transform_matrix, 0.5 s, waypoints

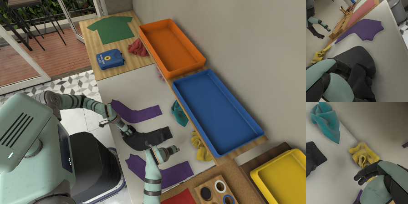R 554 -171 882, 0 0 -100, 100 -1 0, 52, tips 13 7 104, 18 72 105, 3 72 105. L 369 68 794, 3 -5 -100, -58 81 -6, 44, tips 13 -13 104, 18 -67 106, 4 -70 105. Base. Camera 403 -276 1696, 21 46 -86, 91 -40 1
right matrix: 0.010 1.000 -0.001 0.554 1.000 -0.010 0.001 -0.171 0.001 -0.001 -1.000 0.882; gripper: 0.052; thumb: 0.013 0.007 0.104; index: 0.018 0.072 0.105; middle: 0.003 0.072 0.105
left matrix: -0.815 -0.579 0.031 0.369 -0.580 0.813 -0.047 0.068 0.002 -0.056 -0.998 0.794; gripper: 0.044; thumb: 0.013 -0.013 0.104; index: 0.018 -0.067 0.106; middle: 0.004 -0.070 0.105
base: 0.000 0.000 0.000

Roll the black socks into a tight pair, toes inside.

right matrix: 0.010 1.000 -0.001 0.554 1.000 -0.010 0.002 -0.171 0.002 -0.001 -1.000 0.882; index: 0.018 0.071 0.105; middle: 0.003 0.071 0.105
left matrix: -0.815 -0.579 0.029 0.365 -0.579 0.814 -0.044 0.074 0.002 -0.052 -0.999 0.792; gripper: 0.068; thumb: 0.012 0.002 0.104; index: 0.018 -0.081 0.105; middle: 0.004 -0.084 0.105
